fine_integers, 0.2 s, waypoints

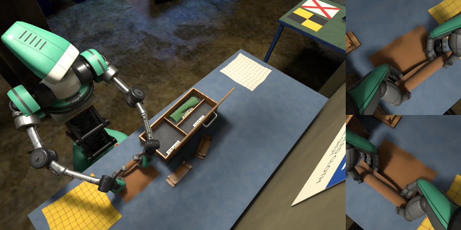R 549 -79 853, -73 22 -65, 68 17 -71, 22, tips 17 24 125, 22 64 127, 4 59 126, -12 50 122, -27 52 109. L 549 57 853, -73 -22 -65, -68 17 71, 23, tips 16 -23 125, 20 -64 127, 4 -59 126, -13 -54 122, -27 -54 109. Base. Camera 1047 -174 2069, -39 41 -82, 70 71 2
54860,-7865,85269,-15808,-16951,4694,2211,1700,2416,12468,2211,6403,12705,414,5851,12644,-1248,5045,12167,-2708,5235,10935,54897,5694,85309,15743,-17023,-4772,2307,1570,-2341,12536,2022,-6358,12670,403,-5938,12578,-1349,-5416,12220,-2713,-5416,10911,0,0,0

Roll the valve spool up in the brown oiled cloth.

54771,-7720,85160,-15768,-16994,4662,737,1773,5125,11669,2050,4529,12040,430,4948,12200,-1245,5112,12160,-2714,5228,10935,54846,5588,85205,15774,-17066,-4736,816,1785,-5310,11533,1994,-4529,12050,451,-5094,12202,-1254,-4954,12028,-2720,-5409,10912,-3,-11,1
